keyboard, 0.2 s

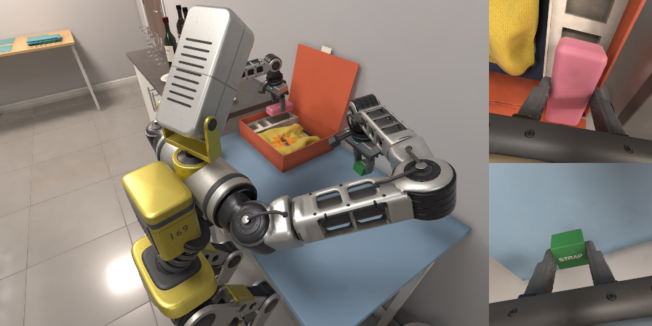R 340 530 627, 25 96 10, -36 0 93, 39. L 134 573 1109, 18 98 11, -50 0 86, 51. Base. Camera 687, -3 63 78, 100 4 0

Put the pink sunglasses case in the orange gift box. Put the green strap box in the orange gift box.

R> a2 r1 s1 x4 L> d2 f10 w2 x5
